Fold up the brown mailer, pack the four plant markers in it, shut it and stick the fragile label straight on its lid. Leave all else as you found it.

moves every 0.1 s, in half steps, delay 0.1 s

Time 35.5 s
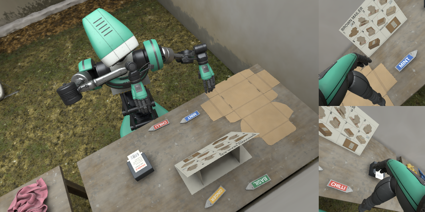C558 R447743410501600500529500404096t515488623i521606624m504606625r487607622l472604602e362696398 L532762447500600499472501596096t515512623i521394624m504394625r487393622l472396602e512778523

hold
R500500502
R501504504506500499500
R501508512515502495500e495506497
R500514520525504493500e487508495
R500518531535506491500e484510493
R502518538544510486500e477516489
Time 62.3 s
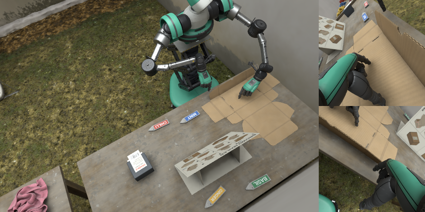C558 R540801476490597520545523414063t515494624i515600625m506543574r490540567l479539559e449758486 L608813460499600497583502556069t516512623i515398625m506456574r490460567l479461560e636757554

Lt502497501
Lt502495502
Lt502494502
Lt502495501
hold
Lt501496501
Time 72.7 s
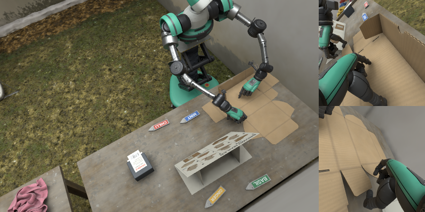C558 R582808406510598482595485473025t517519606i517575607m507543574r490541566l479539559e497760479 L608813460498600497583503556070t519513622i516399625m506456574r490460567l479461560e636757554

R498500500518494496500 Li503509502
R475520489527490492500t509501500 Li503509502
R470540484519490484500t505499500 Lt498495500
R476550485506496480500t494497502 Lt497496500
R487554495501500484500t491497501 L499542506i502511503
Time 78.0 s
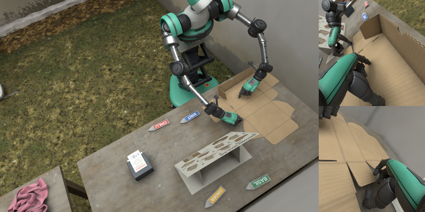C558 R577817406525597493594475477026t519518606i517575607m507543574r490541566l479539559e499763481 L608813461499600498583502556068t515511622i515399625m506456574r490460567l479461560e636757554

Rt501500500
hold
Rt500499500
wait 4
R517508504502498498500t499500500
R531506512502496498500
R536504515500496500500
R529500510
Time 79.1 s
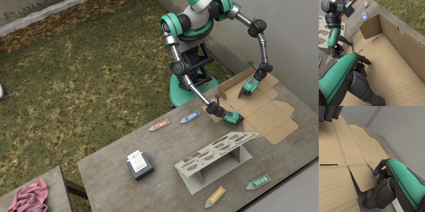C558 R581817408525597494594474479026t518518606i517575607m507543574r490541566l479539559e502763481 L608813461499600498583502556068t515511622i515399625m506456574r490460567l479461560e636757554

R522488506500498502500t501500500 Lt496496501
R515474501503500503500t499500500
R521458502503500505500t499500500
R530452508502500510500
R547452517503500512500
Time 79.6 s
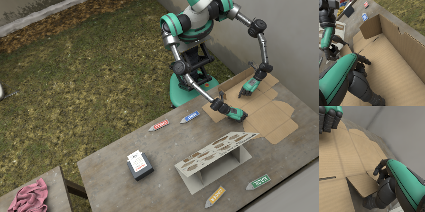C558 R586809410521598495595478479026t517518606i517575607m507543574r490541566l479539559e503760480 L607813460498600498583503556068t515512623i516400625m506456574r490460567l479461560e636757554

R554462521503500514500t500501500
R558476531503500514500 Lt497496500
R559492538503500514500t499501500
R556510543503498512500t499501500
R550524542502494510500
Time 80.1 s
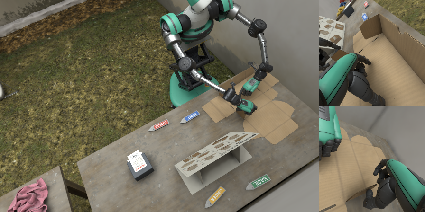C558 R600803419511599498597489479026t516519607i517575607m507543574r490541566l479539559e513754482 L608813460499600498583502556068t515511622i516399625m506456574r490460567l479461560e636757554

R539540539501492504500
R531548532500494500500e515514511
R524556526
R520552518502502498500
R515546511t501500500
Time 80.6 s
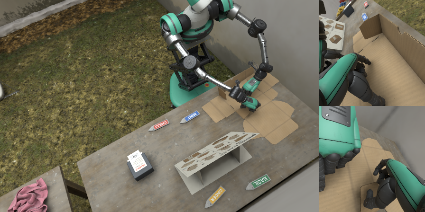C558 R608813428509600498598491483025t516519606i517575607m507543574r490541566l479539559e518757486 L608813460499600498583502556068t515511622i516399625m506456574r490460567l479461560e636757554

R509532502
R496494493500500502500
R486462484500498502500t501499500
R476434472
R469424470t500499500
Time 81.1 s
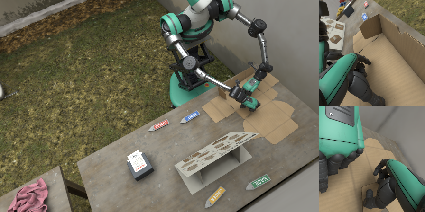C558 R606808427509600498598491483026t517519606i517575607m507543574r490541566l479539559e515756484 L608813460499600498583502556068t515511622i516399625m506456574r490460567l479461560e636757554

R458422466500500502500
R446428460502502502500
R422456453503504503500e439484472
R403486449503506505500e428496477 Li503510502
R389510448503506505500e420506480
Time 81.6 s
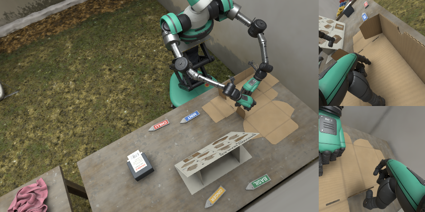C558 R588793418507600498598493480026t517518606i517575607m507543574r490541566l479539559e501753477 L608813460499600498583502556068t515511622i516399625m506456574r490460567l479461560e636757554

R387520451503506505500e422510488
R389534450497506503500
R394548453492506500500
R403570457484506493500
R417584465479506490500
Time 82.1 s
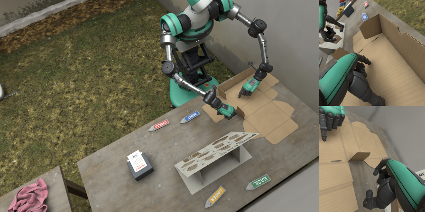C558 R560802407507599491597491475026t517518606i517575607m507543574r490541566l479539559e479759477 L608813460499600498583502556069t515511622i516399625m506456574r490460567l479461560e636757554

R446590479484504491500
R477580489491502496500
R499562494
R503544497
R503526497 Li502510503
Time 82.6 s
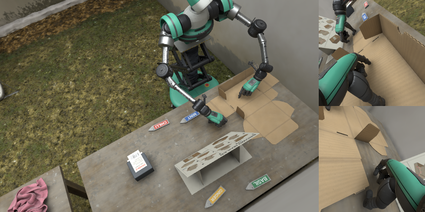C558 R553817404511598483595485474026t516518606i517575607m507543574r490541566l479539559e473767481 L608813460499600498583502556068t515511622i516399625m506456574r490460567l479461560e636757554

Rt501500500
hold
Rt502499501
R503518497 Li504509502
hold
Rt501499501 Li504508502
Lt498497501
Li504509502
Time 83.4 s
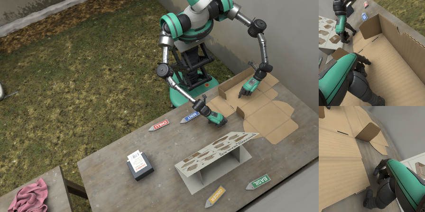C558 R553817404510598483596486474025t516519606i517575607m507543574r490541566l479539559e474766481 L607813461499600497583502556068t514511622i515400625m506456574r490460567l479461560e636757554

Lt499497501
hold
Li504509502
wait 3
Lt499497500
hold
Rt500498502
Lt500496501i505510503
hold
hold
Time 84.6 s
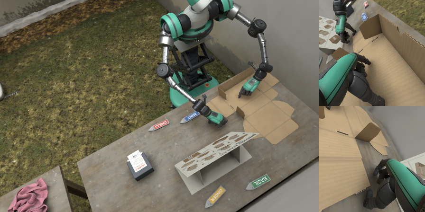C558 R553817404510598483596486474026t516518606i517575607m507543574r490541566l479539559e474766481 L608813461499600498583502556068t515511622i515399625m506456574r490460567l479461560e636757554

R510518500
R517518503 Li504509502
R521518504t501499501
R519518504
R517516504t503500501 Lt499497500
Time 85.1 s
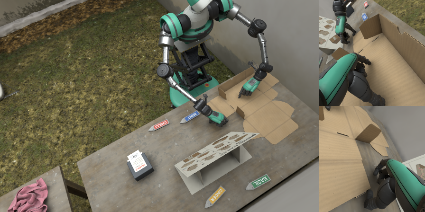C558 R555817405510598483596486474027t514518607i517575607m507543574r490541566l479539559e475767481 L608813460499600497583502556068t515511623i516399625m506456574r490460567l479461560e636757554

R515514505t504500501
R513514505
Rt506501501
hold
Rt507502500
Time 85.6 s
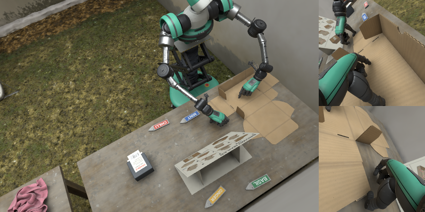C558 R556817406510598482596486475028t513517607i517575607m507543574r490541566l479539559e475767481 L608813460499600497583502556068t515511622i516399625m506456574r490460567l479461560e636757554

Rt508503500
Rt509503500
R515512505e500498500
R518510508t509504499 Li503509502
R520504508t510504499
R518496508502500498500t511505499
R520484508t511505498
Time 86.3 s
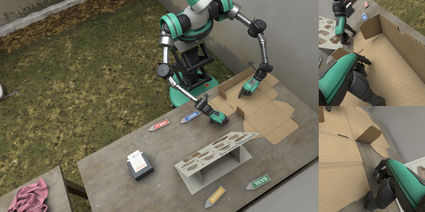C558 R556817406510598482596486475028t513516608i517575607m507543574r490541566l479539559e474766481 L607813460498600497583503556069t516512622i516400625m506456574r490460567l479461560e636757554

R521474510
R525470513t510507497
R528472515 Lt498496501
R532476516t510507497
R534478517
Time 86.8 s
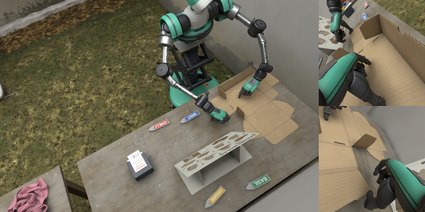C558 R558808407511598482596485475026t515518606i517575607m507543574r490541566l479539559e473763480 L607813460498600497583503556069t515512622i516400625m506456574r490460567l479461560e636757554

R537482519t509506498
R537486519
R513498505510498500500
R483510487520492498500 Li503509502
R455514481522486495500t502501500
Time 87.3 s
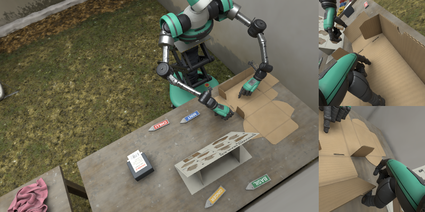C558 R560804409512599489596486477021t523523605i517575607m507543574r490541566l479539559e475762479 L608813460499600498583502556068t515511623i516399625m506456574r490460567l479461560e636757554

R447520493517480492500t500499500
R450532513510474492500t499497501
R457540530504470491500t499497501
R467544538502470491500t495497501
R473544536502472489500t494498501 Lt498496500
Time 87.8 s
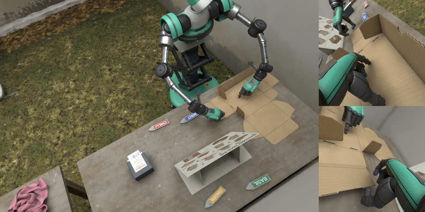C558 R548811414520598499598480498024t521520606i517575607m507543574r490541566l479539559e471766481 L608813460499600498583502556068t515511623i516399625m506456574r490460567l479461560e636757554

R482538532502476489500t495498501
R490534529502482489500 Lt498496501
R496522517502488491500e491508506
hold
R502510498
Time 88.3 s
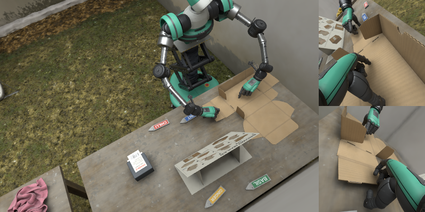C558 R546816421528596502595472512025t515519606i517575607m507543574r490541566l479539559e468769484 L607813460499600498583502556068t515511623i515400625m506456574r490460567l479461560e636757554

hold
hold
Rt502499500 Lt498496500
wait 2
R507510505
R513506512t502500500
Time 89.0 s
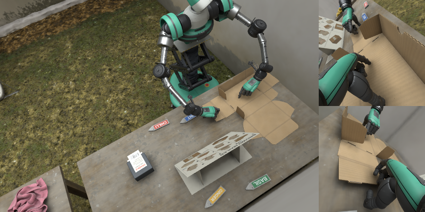C558 R546816421527596503595472512026t516518606i517575607m507543574r490541566l479539559e468769484 L608813460499600498583502556068t515511622i515399625m506456574r490460567l479461560e636757554

R515494511
R515480505t502500500
R517470504
R522466509t499500500
R530466514
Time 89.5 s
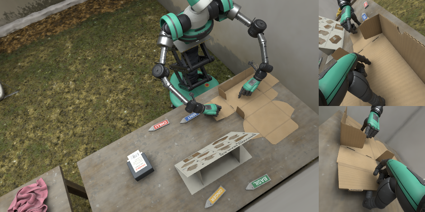C558 R549811424528596503595472511026t518518606i517575607m507543574r490541566l479539559e466768484 L608813460499600498583502556068t515511622i515399625m506456574r490460567l479461560e636757554

R534466515
R536458517t499501500
R539448520
R543444521
R546448523
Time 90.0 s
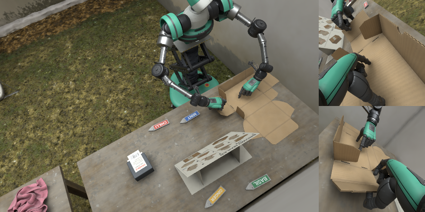C558 R558799429528596503595472511026t516518607i517575607m507543574r490541566l479539559e466766482 L608813460499600498583502556068t515511622i515399625m506456574r490460567l479461560e636757554

R551452526e512480489
R551456528
R555462529
R560468530r500499500
R562474534t501501499
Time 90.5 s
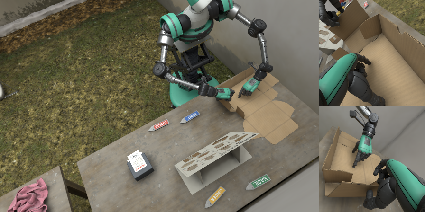C558 R570787437528596503595472511026t516518607i517575607m507543574r490541566l479539559e471762480 L608813460499600498583502556068t515511622i515399625m506456574r490460567l479461560e636757554

R560476532500500502500
R541468522501496504500
R522456509499492506500
R506444499499486513500
R499442496497482517500
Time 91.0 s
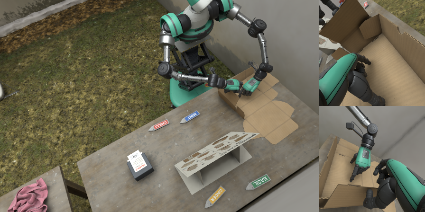C558 R580777444524597503596475515025t516519606i517575607m507543574r490540566l479539559e479757477 L608813460499600498583502556068t515511622i515399625m506456574r490460567l479461560e636757554

R496460493499486513500
R499488494499494506500t500499500
hold
hold
R503504493
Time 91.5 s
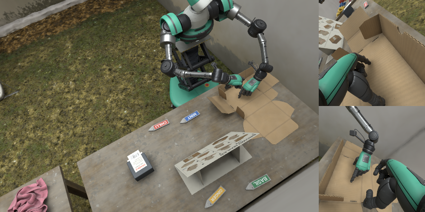C558 R579770444517598504596483523026t517518606i517575607m507543574r490540566l479539559e483753475 L608813460499600498583502556068t515511622i515399625m506456574r490460567l479461560e636757554

hold
Li502510503
Rt500499503i499503505
Rt502493512i498511514
Rt500482517i498522516 Lt499497501
Rt498474513i499524510 Li503509502
Rt498477505i501514503 Li503508502
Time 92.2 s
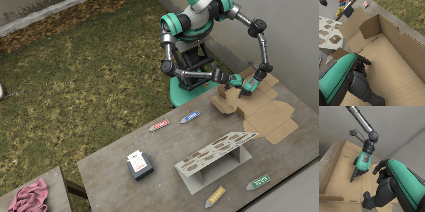C558 R579770444517598504596483523048t517506621i514594623m507543574r490540566l479539559e483753475 L608813460499600498583502556068t515511622i515400625m506456574r490460567l479461560e636757554

Rt500488500i501507499
Rt500495499 Li503507501
hold
Rt499499500i500501500 Li502507501
Li502508502
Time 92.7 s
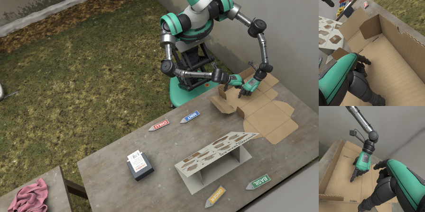C558 R579770444517598504596483523072t516487623i515606623m507543574r490540566l479539559e483753475 L608813460499600498583502556068t515511623i515399625m506456574r490460567l479461560e636757554

hold
Li502510503
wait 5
Li503509502
hold
hold
hold
hold
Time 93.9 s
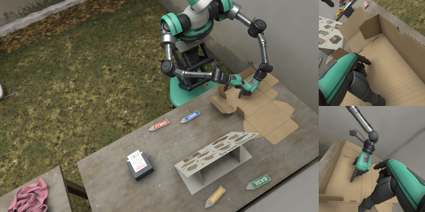C558 R579770444517598504596483523072t515488623i515606624m507543574r490540566l479539559e483753475 L608813460499600498583502556068t515511623i515399625m506456574r490460567l479461560e636757554

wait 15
Rt500503501i500495502 L501510506507498494500t498492502i502515504
Rt500508502i500488502 L503476505507496494500t498491502
Rt500513501i500485501 L508442507505492495500e521464512
R505502505500498502500t500512500 L514418516502486498500t501500501i501504501e532456524
R529526531496488509500t499508500i500497500e531494500 L529420549498472500500t501503500i498491498e551460567
R558558553492476518500t499503500i500499500 L548434580497460503500i498488497
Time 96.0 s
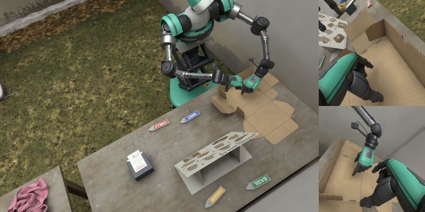C558 R580771444516599504596484524050t516502625i515590625m507543574r490540566l479539559e485753475 L609802463501600500578499562055t514504625i517412628m506456574r490460567l479461560e643750561

R572578560491470522500t500502500 L562444599497452503500i498490497
R565588556492472522500 L563450603497450505500
R541592536495482513500 L554454601497448505500
R518598519495492507500 L543458597499448504500
R503602505 L521472590505448503500
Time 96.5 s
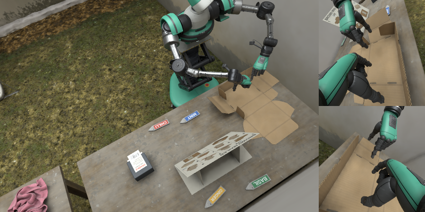C558 R594792455499600500590501544047t515505625i515589625m507543574r490540566l479539559e501757479 L624788487499600496545504589060t514506625i515405627m506456574r490460567l479461560e655743595

R500600502 L503488579511448502500
R500588500500500498500e501530512 L486502568515448501500
R500574500e502522510 L477510562517446503500
R500556498e504518507 L470514560517446503500
R500542500 L468514560517448503500
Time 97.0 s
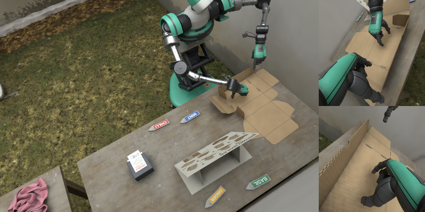C558 R595813456499600500590501545046t515505625i515588625m507543574r490540566l479539559e502763481 L623787507497600505500495600060t514506625i515405627m506456574r490460567l479461560e654739609

R496542499 L468516560517448503500
Ri499503500 L473520555517448503500
L478530548519450502500
L484540540517454503500
Ri499505501 L501556516513470501500e503510485
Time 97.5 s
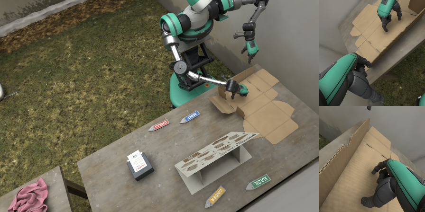C558 R595813456501600499589499545047t515504624i515587625m507543574r490540566l479539559e502764482 L615791523491598516457481589060t514506625i515405627m506456574r490460567l479461560e654740610

L517566492e501512484
Ri500506501 L519548484504498501500
Ri500506500 L510522490
hold
Ri499507499
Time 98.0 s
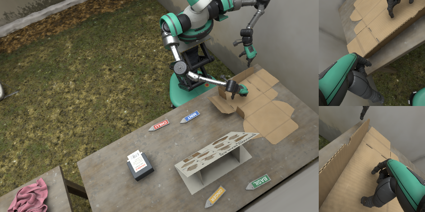C558 R595813456502600500589498545046t515504624i515587626m507543574r490540566l479539559e502764482 L617801523488597520449477583060t514506625i515405627m506456574r490460567l479461560e654742607

L503502495500500500500
Ri499508499
L509502484496500499500t501496500i500498499
L518502461491500496500t501491500i500504499
Ri499508499 L529502443486500491500t501490497i500504499
Ri499509499 L535500433481500488500t500490492i500504498
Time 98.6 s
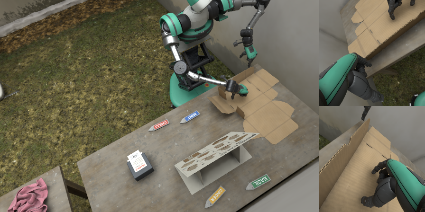C558 R595813456502600499589499545046t515505624i515588625m507543574r490540566l479539559e502764482 L619801519491598515449482584052t515499625i515408627m506456574r490460567l479461560e654743605

L534500427479500486500t500489485i500506490
L524504421481500488500t500490485i500509484
L508508421488500492500t501489489i501509483e500516441
Ri499510499 L489508429t501488495i501508490e498512435
L472508438498500498500t501493498i502509497e494512434
